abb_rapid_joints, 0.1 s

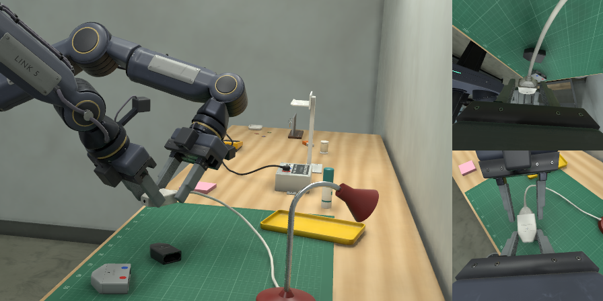R joints 12 28 24 114 -24 13 -21, 509 -80 118, 45 45 -77, 70 -71 -1, 39. L joints -12 68 8 42 11 94 65, 545 -43 118, -46 -46 -75, 71 -71 0, 52. Torso joints 518. Camera 605 -1149 422, 3 98 -20, 100 -3 4
T_ROB_R: MoveAbsJ [12.2,28.2,24.3,114.0,-23.5,12.7,-21.2], vmax, fine, tool0;
T_ROB_R: g_MoveTo 39.1;
T_ROB_L: MoveAbsJ [-12.3,68.2,7.7,42.3,10.5,93.7,65.4], vmax, fine, tool0;
T_ROB_L: g_MoveTo 52.0;
Set_torso [517.6];

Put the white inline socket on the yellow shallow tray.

T_ROB_R: MoveAbsJ [12.3,28.2,24.4,114.0,-23.5,12.7,-21.2], vmax, fine, tool0;
T_ROB_R: g_MoveTo 29.3;
T_ROB_L: MoveAbsJ [-11.6,69.4,8.5,41.0,11.8,95.1,65.5], vmax, fine, tool0;
